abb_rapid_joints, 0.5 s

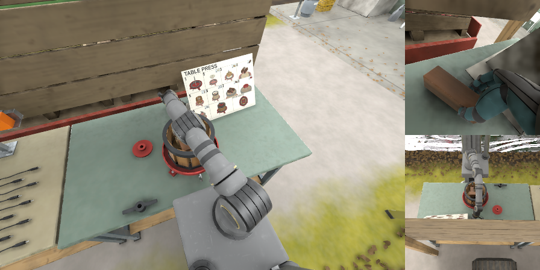R joints -18 75 -22 47 -5 41 92, 690 45 32, 20 28 -94, 40 -90 -19, 29, tips 13 18 104, 20 60 105, 5 60 105. Torso joints 586. Base. Camera 8 135 747, 54 -20 -82, -34 -94 0
MoveAbsJ [-17.9,74.8,-21.6,47.0,-5.0,40.5,92.2], vmax, fine, tool0;
g_MoveTo 29.1;
Set_thumb [13.1,18.5,104.3];
Set_index [20.2,60.1,105.2];
Set_middle [5.3,60.2,105.1];
Set_torso [586.1];
Set_base [0.0,0.0,0.0];

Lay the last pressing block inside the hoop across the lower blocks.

MoveAbsJ [-18.4,67.9,-21.6,50.5,-5.0,43.5,89.9], vmax, fine, tool0;
g_MoveTo 14.1;
Set_thumb [15.3,44.4,95.7];
Set_index [18.1,46.1,101.2];
Set_middle [4.5,46.2,100.1];
Set_base [-0.1,0.0,0.0];
